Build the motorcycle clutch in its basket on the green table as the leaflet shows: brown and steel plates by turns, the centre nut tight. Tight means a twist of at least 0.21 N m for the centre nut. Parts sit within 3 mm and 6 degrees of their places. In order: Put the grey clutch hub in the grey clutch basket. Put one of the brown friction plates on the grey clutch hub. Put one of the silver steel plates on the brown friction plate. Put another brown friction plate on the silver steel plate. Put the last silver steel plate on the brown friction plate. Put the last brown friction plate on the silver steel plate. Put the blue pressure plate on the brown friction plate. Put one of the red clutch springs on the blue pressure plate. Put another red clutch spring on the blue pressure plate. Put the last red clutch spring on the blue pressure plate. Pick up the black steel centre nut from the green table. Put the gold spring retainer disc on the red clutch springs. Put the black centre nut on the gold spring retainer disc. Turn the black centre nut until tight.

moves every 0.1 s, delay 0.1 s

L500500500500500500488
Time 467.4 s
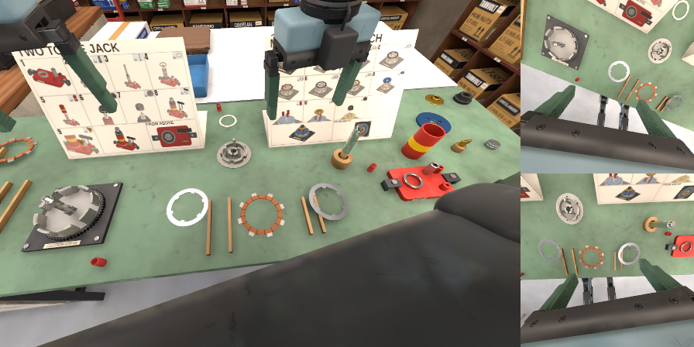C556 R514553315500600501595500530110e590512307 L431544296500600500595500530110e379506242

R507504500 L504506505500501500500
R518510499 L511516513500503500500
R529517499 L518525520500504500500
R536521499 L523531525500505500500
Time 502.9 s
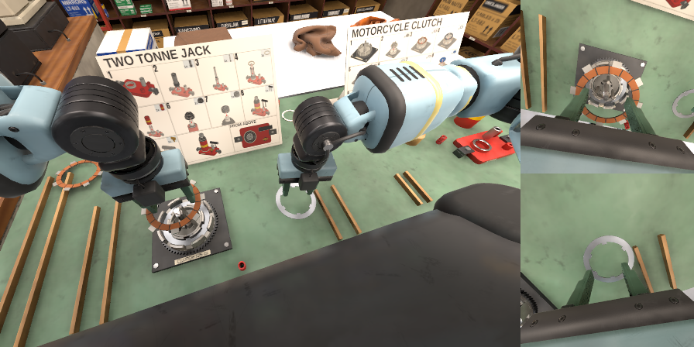C556 R519610305500600500600500507050e594539311 L451592288500600500595500531064e383526255

hold
hold
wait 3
R503510500 L500509496
R505519500500500501500 L500519493500499501500
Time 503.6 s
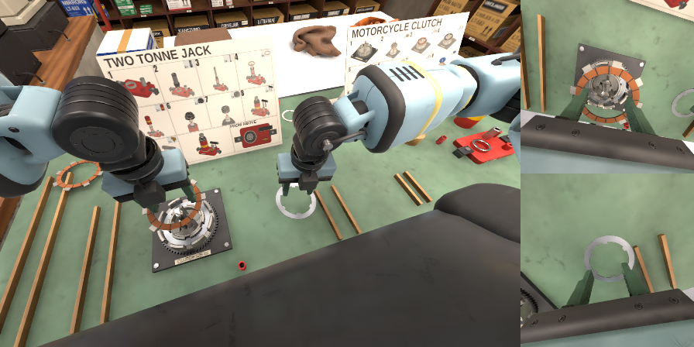C556 R519610306500600500600500507050e593539311 L451592288500600500595500530064e383526255

R503521501 L500526494
R501519501 L500528497
R500516500 L500525499
R500512500 L499519500
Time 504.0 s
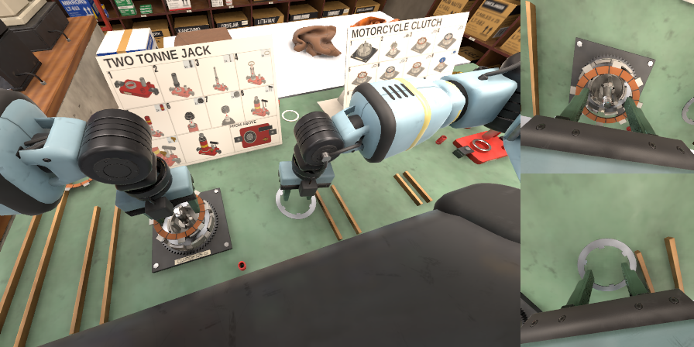C556 R520618306500600500600500507050e594544310 L451603285499600500595501531064e383532256

R500507499 L500515500
L500512500
L500507500
R500503499500500500517
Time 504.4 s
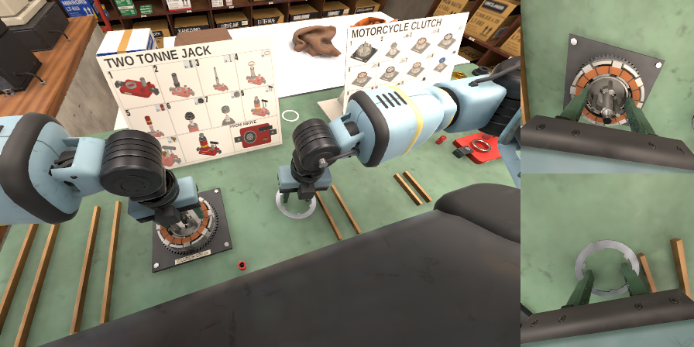C556 R520621306500600500600500507050e594545311 L452610285500600500595500531064e383536257

hold
hold
R500503500
hold
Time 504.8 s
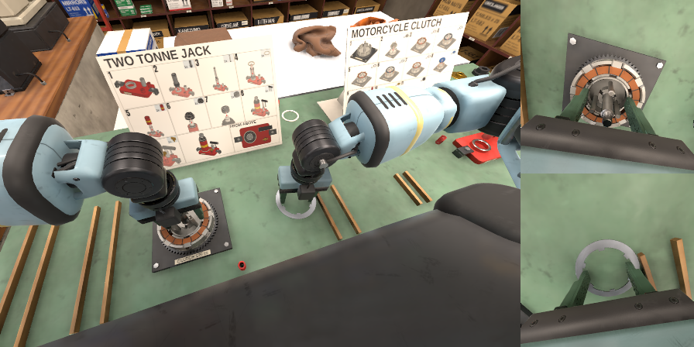C556 R520621306500600501600500506064e594545311 L452610285500600500595500532064e383537257

hold
L499500500499500500490
L499500500499500500490
L500500501500500500503
hold
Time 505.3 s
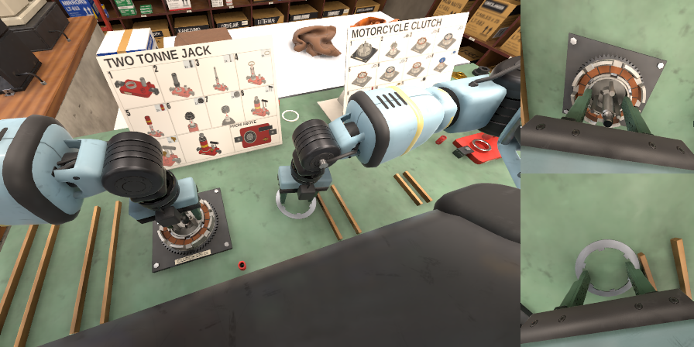C556 R520621306500600501600500506064e594545311 L451610285500600499595501532054e383537257

R501495500 L500492501
R501480500 L500477500e500485498
R493465499 L501464500e500477497
R482460495500498500500 L501457500500501500500
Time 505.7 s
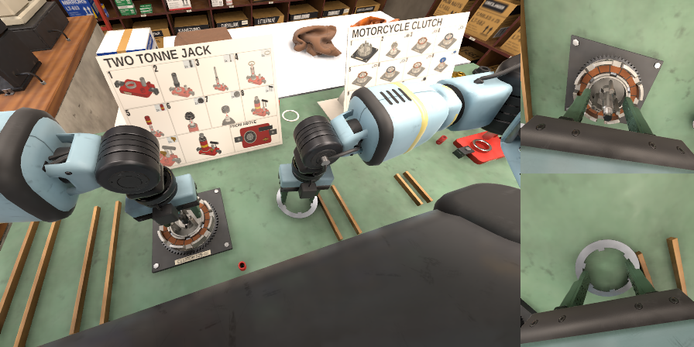C557 R520617306500600500600500506064e595543310 L451606285499600499595501532058e383534256

R470464490500496500500e471478511 L489462504500504500500
R459471487500495500500 L472473512499509500500
R452478486500495500500 L458486518499513500496e482496479
R449482486500495500500 L452496522500515500500e482501479
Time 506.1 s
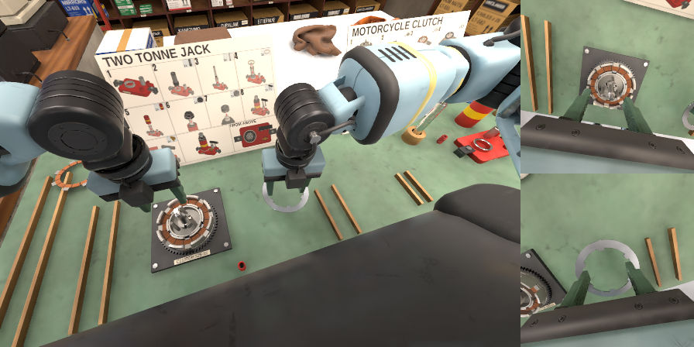C556 R508601302500600501599500512064e582534314 L446589287499600499597501525058e379526251

R449485485500495500500 L450505522500515500500e483506480
R449488484499495500500 L449509521500514500500
R449489484499495501500 L450510521500515500500
R449490484500495501500 L451511521500515501500
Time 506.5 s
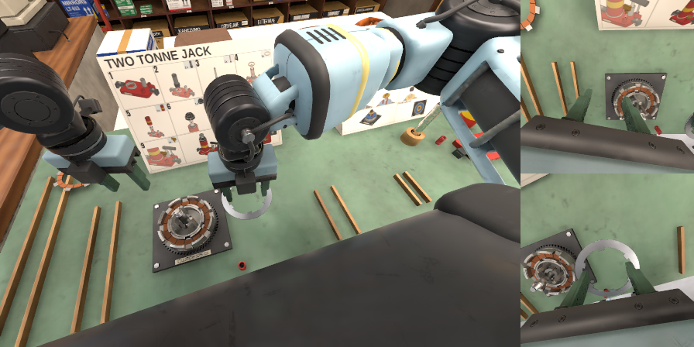C556 R485595295500600500598500519064e558531317 L424591298500600500600500503054e371529243

R449493485500495500500 L451512522500515501500
R449496485500495500500 L451512522500515500500
R455499486500496501500 L451513521500515500500e499507500
R466502489501497501500 L451514521500515501500e501506502
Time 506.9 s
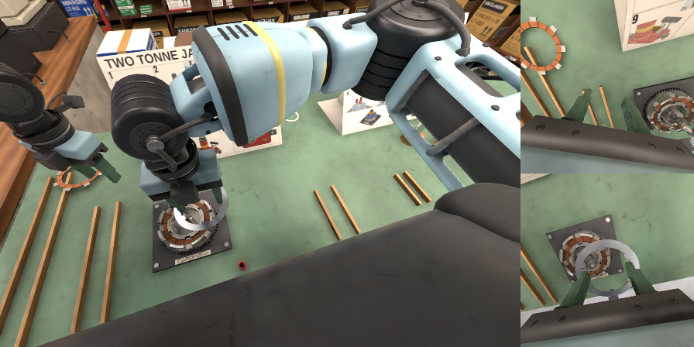C556 R462592288500600500596500526064e535531313 L403596307500600499598500480054e369534239

R480503494 L452514521501515501500e503509507
R492501498 L453515521501515500500e505511510
L454516521500514500500e509511515
R500500501 L455517521500514501500e513511519
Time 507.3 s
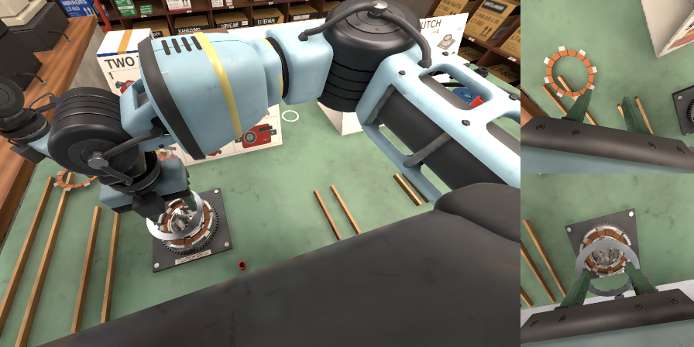C556 R452593285500600500596500529064e525532309 L381603317500600499591499458054e370538242

L461516518501513501500
L471513514501510500500
L482509510500506500500
L493504505500503501500
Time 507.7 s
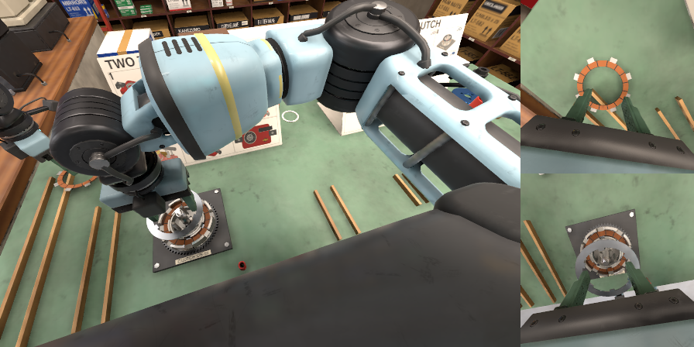C556 R452593285500600501596500529064e525532309 L364610324501600499582499442054e376543249

L500500502
hold
hold
hold
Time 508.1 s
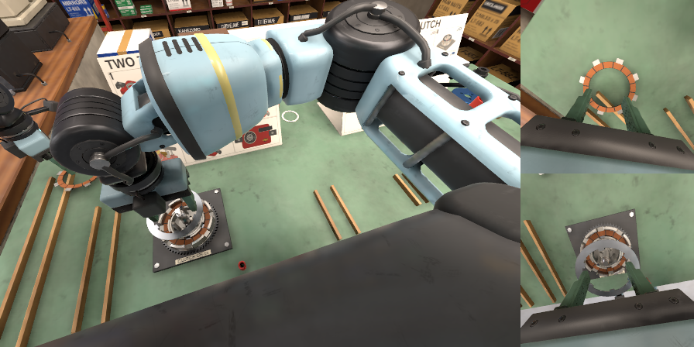C556 R452593285500600501596500529064e525532310 L362611325500600499580500440054e377544251

hold
hold
R498509504500499500500 L503507502497500501500
R497519507 L505514503493500502500
R498527506 L504518501492500502500
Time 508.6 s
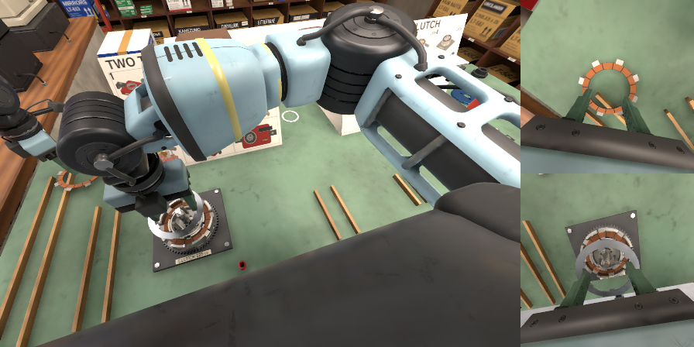C556 R452596287500600501595500530064e525533310 L363613326499600496580499440054e379545253

R499529502 L501516498494500502500
R500524499 L500513497
R500518499 L500511498499500501500
R500515500 L500506500
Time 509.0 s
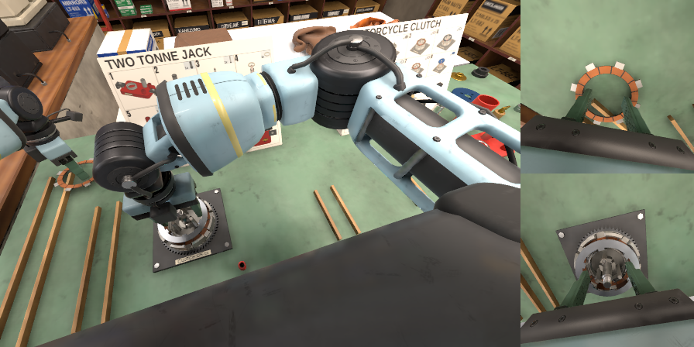C556 R451607287500600500595500530064e524539310 L363619325497599489580496440054e385549259

R500512500 L500502500
R500506500
L500500500500500500514
R500500500 L500500500
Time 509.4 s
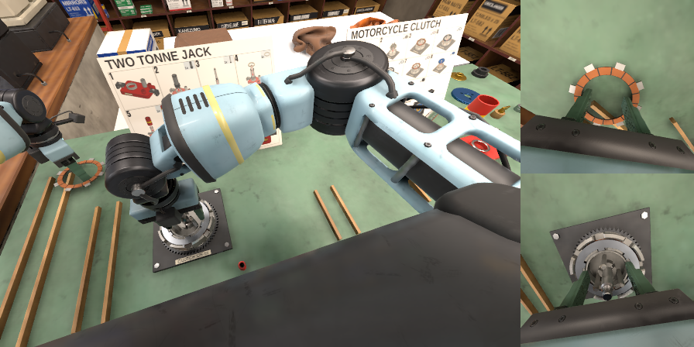C556 R451611287500600501595500530064e524542309 L363620325496599489580496440055e386550259

hold
hold
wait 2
R500500500500500500491
hold
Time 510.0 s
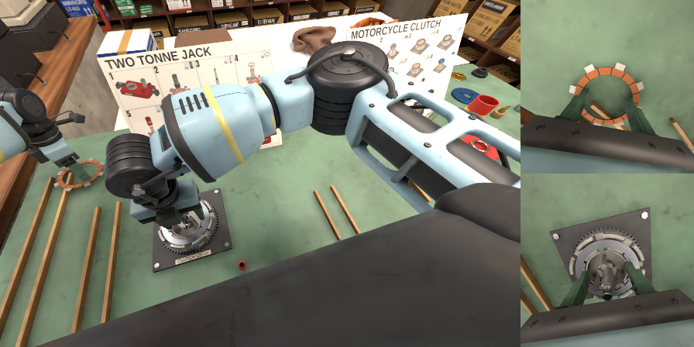C556 R451611287500600501595500530064e523542309 L363620326496599489580496440065e386550259

hold
R500500500500500500503
R500491500 L500493500
R500476500 L501479500501499500500
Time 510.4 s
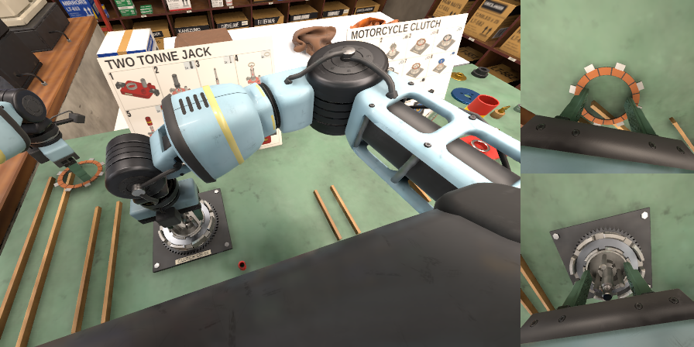C556 R451611287500600500595500530058e523542309 L363620325496599489580496440065e386550259

R500464501 L505465499501498499500
R500458501 L513457498501497499500e487473489
R508461508 L523459495501497500500
R522470522 L532464491502497500500
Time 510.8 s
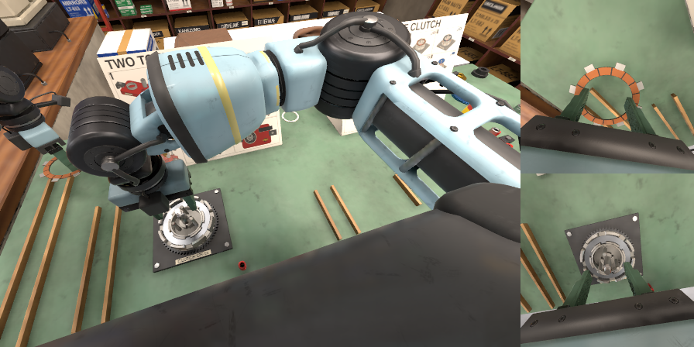C556 R452595288499600501595500530058e525535310 L367604325497599490582497443065e381542255

R532481533499501500500 L539472489502496499500
R536490538e541493512 L544479487501496499500
R538496540e542495510 L546486485501497499500e492489488
R539500540 L547490483501497499500e494489490
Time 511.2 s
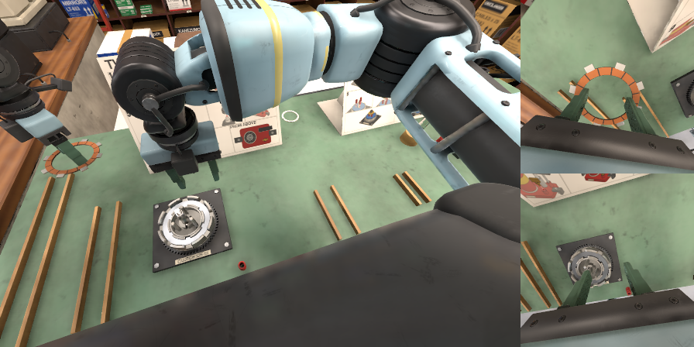C556 R466587302499600500596501529058e539529314 L385593319497600493585498447065e375534248

R539502539500501499500 L548494482501497499500
R538503540 L548496482501497499500
R538504540 L547498481502496499500
R538505540500501500500 L547499480502496499500
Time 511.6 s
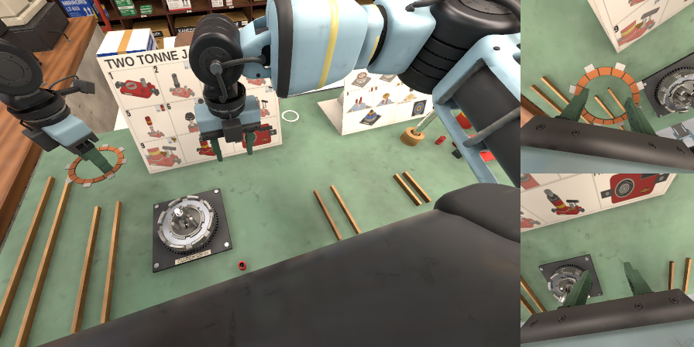C556 R483588320500600500596500528058e558530317 L405590311498600495587499451065e373531245

R538505540 L548500479501497499500e504496504
R538506539 L548501480501497499500e506495507
R538507539 L546503479501497499500e507497509
R538508540500501500500 L546504478501497499500e509498511
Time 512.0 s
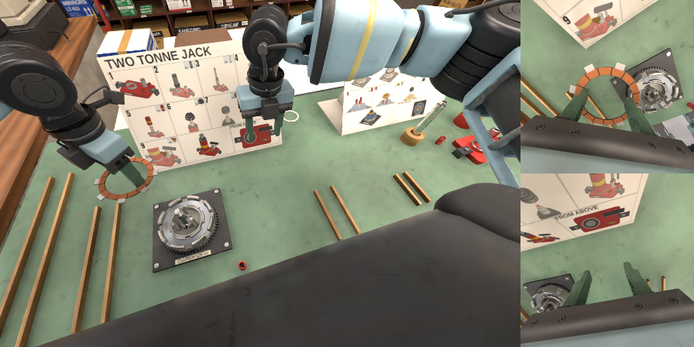C556 R502591340500600499596501527058e575534316 L428591300499600498590500457065e375529247

R538508540 L545504478502497499500e511498513
R538511539500501499500 L544505478502497499500e514498515
R537511538 L538504482501497499500
R536513537 L528505486500498499500
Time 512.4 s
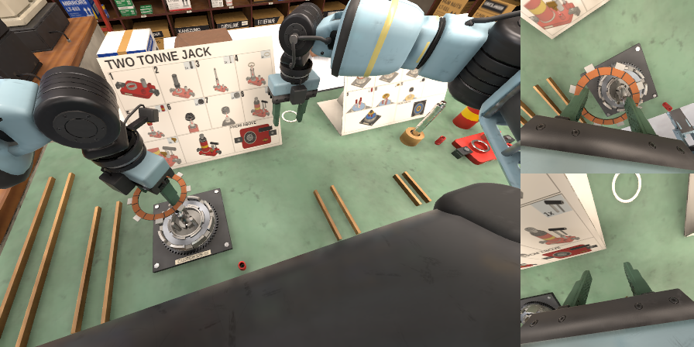C556 R517594355500600499596500526058e581535315 L445592291499600500592501460065e379528252

R531511533501501500500 L518503492
R524511525
R515508515 L501501499500500500500
R505504506
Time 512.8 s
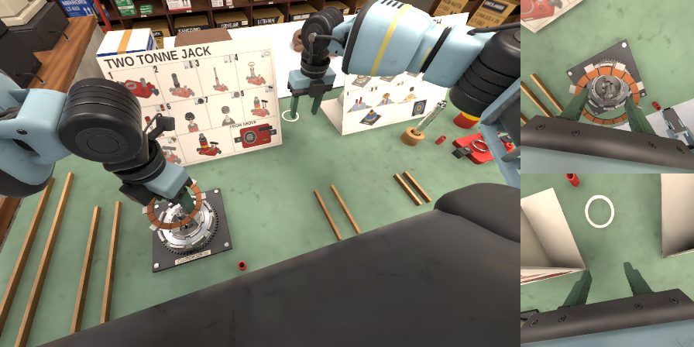C556 R530599368500600499597500525058e584539314 L452593288500600500592500462065e383528256

L500500500
hold
hold
hold
L500508495500499500500
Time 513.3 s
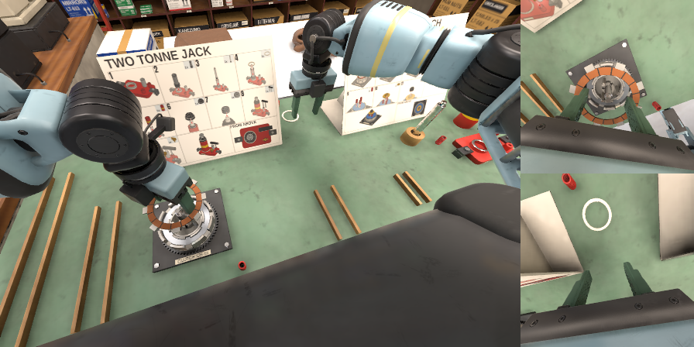C556 R530600369500600499597500525058e584540314 L452593288500600500592500462065e383528256

L501518491
L500525494500499499500
L500528498
L500525499e501511502
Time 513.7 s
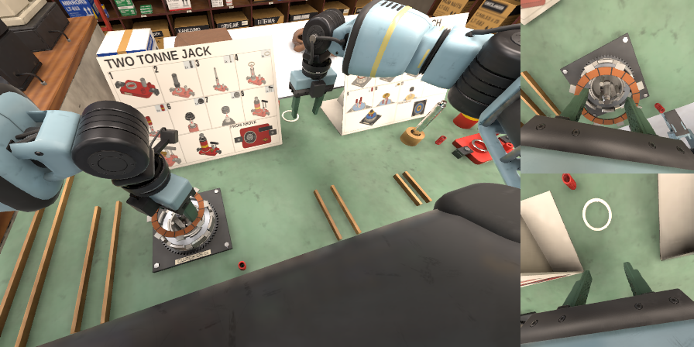C556 R530600369500600499597500525058e584540314 L452600286500600500593500463065e382532256

L500519500
L500514500
L500512499
L500506500
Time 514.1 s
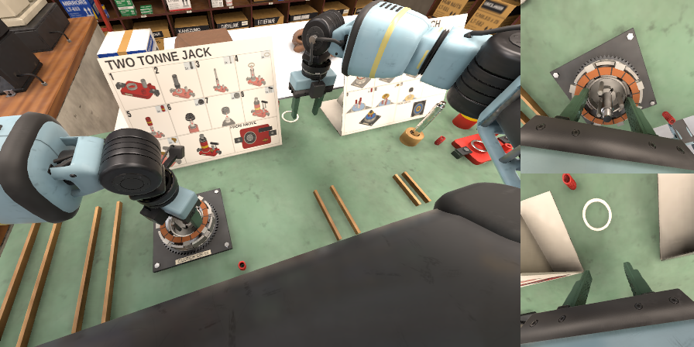C556 R530600369500600499597500525058e584540314 L452610286501600500593499463065e382537257

hold
hold
L500500500500500500490
L500500500500500500490
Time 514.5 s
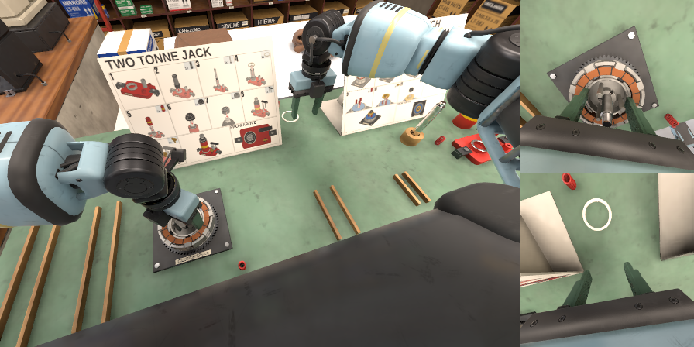C556 R530600369500600499597500525058e584540314 L452611286501600500593499463065e383538257

L500500500500500500490
L500500500500500500503
R502492499 L500492500
R506478498 L500477500
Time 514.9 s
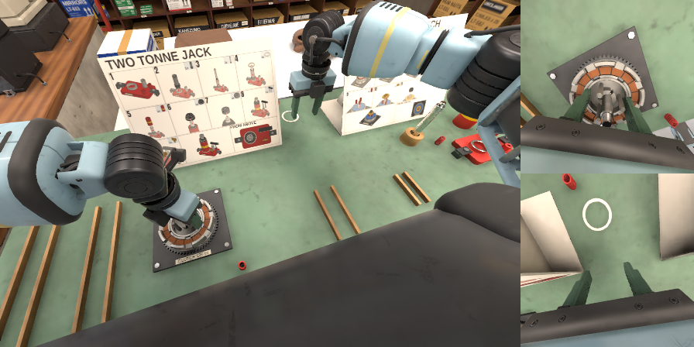C556 R530600369500600499597500525058e584540314 L452611286501600500593499463058e383538257

R509465496 L500464500
R511458495e511479495 L500458500e500475496
R511460495 L509465505
R509469495 L524479514
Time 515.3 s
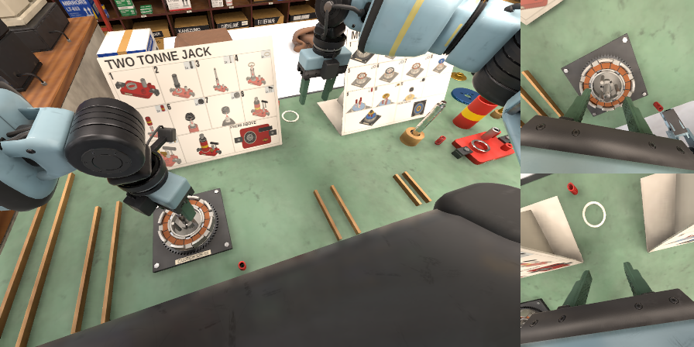C556 R534584367500600500597500525058e588533313 L452595286501600501593500463058e382530255

R507482497 L536496521
L541510523
L537516520e537506525
L528513516e528504517
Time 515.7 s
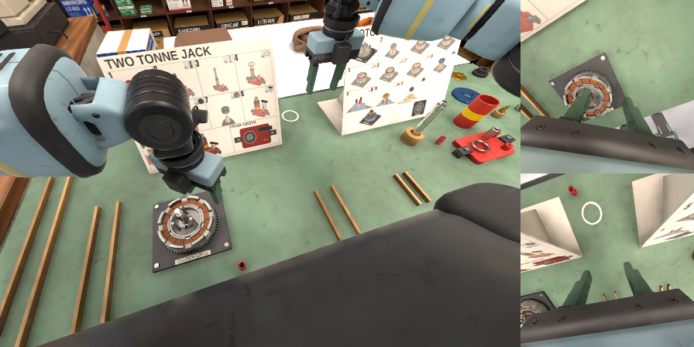C556 R536577365500600499597500525058e590529311 L468595295500600500593499463058e394529265

L517507510501500500500
L507503504
R500499500
hold
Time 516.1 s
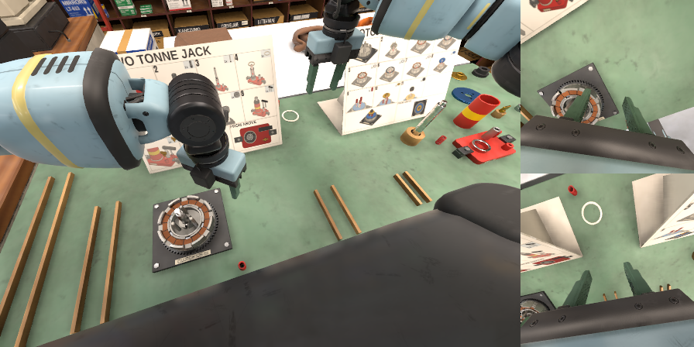C556 R536577365500600499597500525058e590529311 L474597298500600500593500463058e403530270

hold
hold
B500498500
B500496500
B499493500
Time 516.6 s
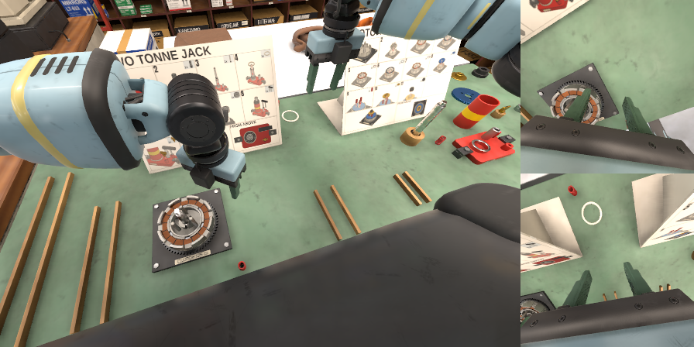C556 R537577366500600499597500525058e590529311 L474597298500600500593500463058e403530270

B499491500
B499489500
B499487499
B499485499
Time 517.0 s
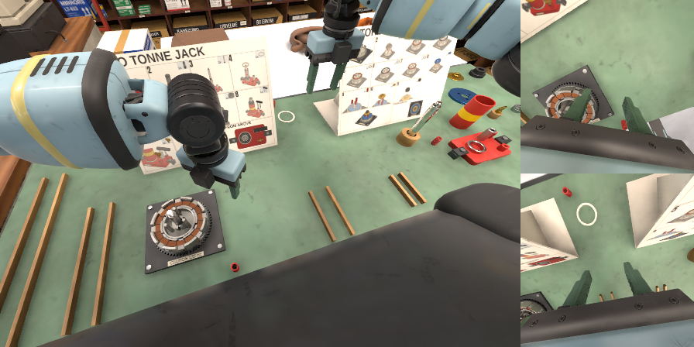C556 R537577366500600499597500525058e589529311 L474597298500600500593500463058e403530270

B499483500
R500500500 B499481500
B498479500
B498477500
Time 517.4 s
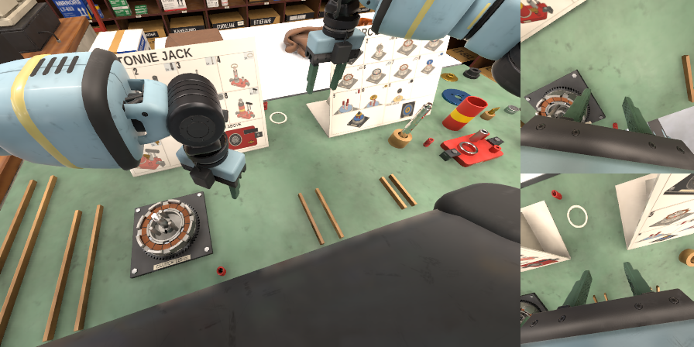C556 R536577365500600499597500525058e589529311 L474597298500600500593500463058e402530270

B498475500
B498474499
B498472499
B498471499
